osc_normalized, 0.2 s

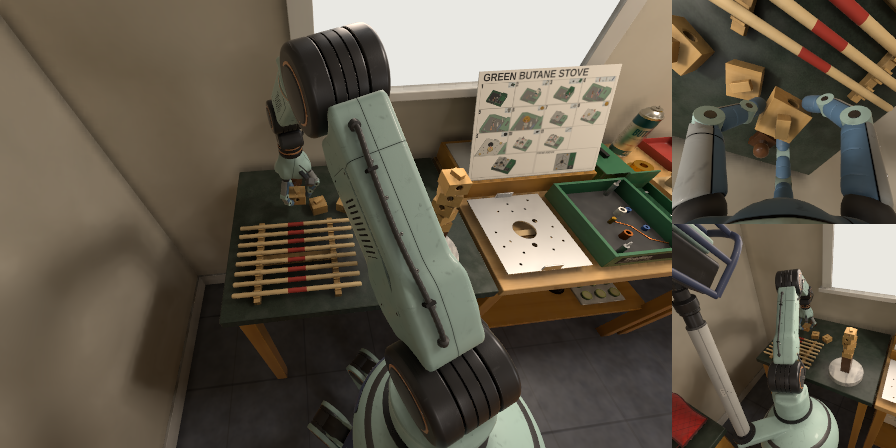R 483 -251 79, 1 0 -100, 73 68 1, 48, tips 0 -31 146, 29 15 146, -29 15 146. Base. Head -52 51. Camera 22 150 682, 39 -49 -78, -79 -62 0

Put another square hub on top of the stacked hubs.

[-0.214, -0.050, 0.194, 0.000, -0.009, 0.059, 0.53, 0.000, 0.000, 0.000, 0.000, 0.000, 0.000, 0.000, 0.000, 0.000, 0.000, 0.000, 0.000, 0.000, 0.000]
